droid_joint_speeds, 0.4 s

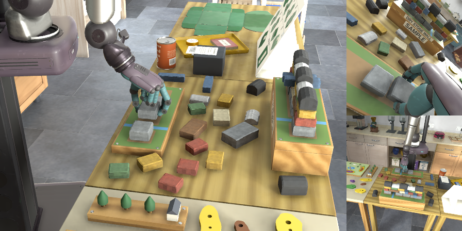R joints 19 37 -14 143 -26 -39 14, 354 -130 54, 0 0 -100, 97 -25 0, 44, tips 16 17 125, 24 76 126, 7 76 125, -10 42 56, -22 42 51. Torso joints 630. Base. Camera 332 -1174 627, 7 87 -49, 100 -8 0

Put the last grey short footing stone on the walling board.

[-0.01, 0.09, 0.01, -0.01, 0.05, -0.07, -0.03, 0.70, 0.000, 0.000, 0.000, 0.000, 0.000, 0.000, 0.000, 0.000, 0.000, 0.000, 0.000, 0.000, 0.000, 0.000, 0.000, 0.000, 0.000, 0.000, 0.000]
